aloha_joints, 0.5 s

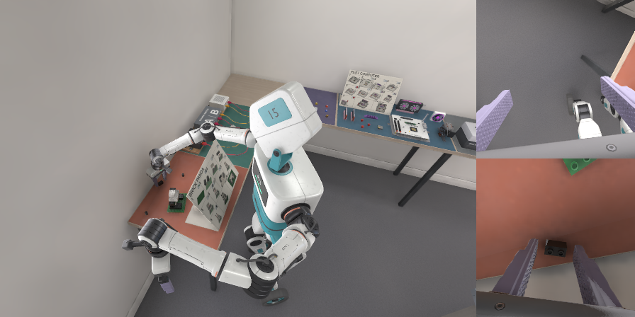R joints 80 37 -96 51 -98 72 -110, 616 -394 835, 10 -14 -99, 79 61 0, 51. L joints 124 35 -111 71 -64 98 -147, 532 255 1148, 0 0 -100, 0 -100 0, 128. Torso joints 391. Base. Camera 400 601 2029, -17 -67 -73, -98 21 4
[2.159, 0.607, -1.940, 1.245, -1.118, 1.713, -2.561, 1.00, 1.391, 0.647, -1.682, 0.896, -1.715, 1.250, -1.927, 0.40, 0.391, 0.000, 0.000, 0.000]

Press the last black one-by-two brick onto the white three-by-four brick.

[2.159, 0.606, -1.940, 1.244, -1.118, 1.713, -2.561, 1.00, 1.368, 0.643, -1.681, 0.883, -1.716, 1.222, -1.931, 0.16, 0.391, 0.000, 0.000, 0.000]
